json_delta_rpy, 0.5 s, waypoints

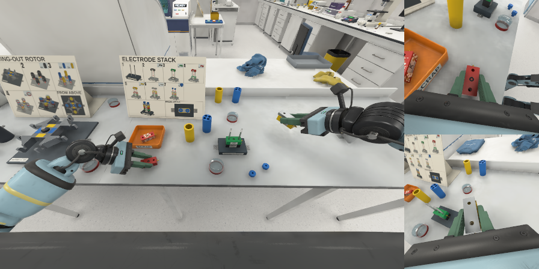R 536 -308 173, 70 42 -57, 51 -86 0, 29. L 451 217 20, 20 -72 -66, -96 -27 0, 29. Base. Head 0 49. Camera 173 0 500, 66 0 -75, 0 -100 0

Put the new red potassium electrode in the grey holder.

{"right": {"position": {"x": -0.1, "y": 0.0, "z": 0.2}, "grip": 0.00}, "left": {"position": {"x": -0.1, "y": -3.1, "z": 20.4}, "grip": 0.00}}
